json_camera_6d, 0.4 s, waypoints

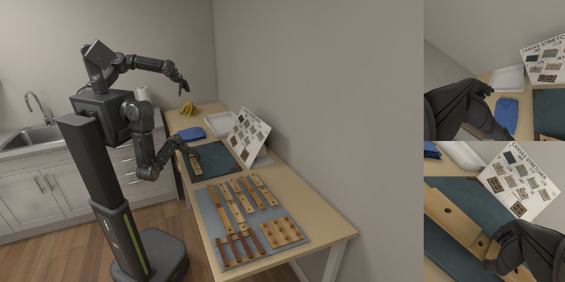R -123 123 1467, 10 87 48, 95 -23 23, 35, tips 13 15 105, 18 62 105, 3 62 105, -10 63 102, -23 58 92. L -179 -312 1438, 8 87 48, -50 45 -74, 81, tips 13 10 103, 18 -89 104, 3 -90 105, -11 -90 102, -24 -88 86. Base. Camera 1682, -8 -87 -48
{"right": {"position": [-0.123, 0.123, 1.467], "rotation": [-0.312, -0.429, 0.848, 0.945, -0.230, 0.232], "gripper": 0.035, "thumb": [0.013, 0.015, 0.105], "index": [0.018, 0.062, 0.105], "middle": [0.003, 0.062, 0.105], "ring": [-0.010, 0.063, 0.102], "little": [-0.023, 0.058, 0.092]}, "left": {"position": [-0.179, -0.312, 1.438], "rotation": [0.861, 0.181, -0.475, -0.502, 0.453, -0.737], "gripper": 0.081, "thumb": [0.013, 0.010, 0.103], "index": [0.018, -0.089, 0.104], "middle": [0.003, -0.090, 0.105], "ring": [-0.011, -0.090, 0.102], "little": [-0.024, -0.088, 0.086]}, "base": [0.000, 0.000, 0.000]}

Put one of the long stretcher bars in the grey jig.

{"right": {"position": [-0.125, 0.124, 1.472], "rotation": [-0.313, -0.431, 0.846, 0.945, -0.228, 0.234], "gripper": 0.020, "thumb": [0.012, 0.039, 0.098], "index": [0.017, 0.050, 0.102], "middle": [0.003, 0.054, 0.103], "ring": [-0.010, 0.060, 0.102], "little": [-0.023, 0.058, 0.092]}, "left": {"position": [-0.178, -0.312, 1.438], "rotation": [0.861, 0.182, -0.475, -0.502, 0.453, -0.736], "gripper": 0.081, "thumb": [0.013, 0.010, 0.103], "index": [0.018, -0.089, 0.104], "middle": [0.003, -0.090, 0.105], "ring": [-0.011, -0.090, 0.102], "little": [-0.024, -0.088, 0.086]}, "base": [0.000, 0.000, 0.000]}
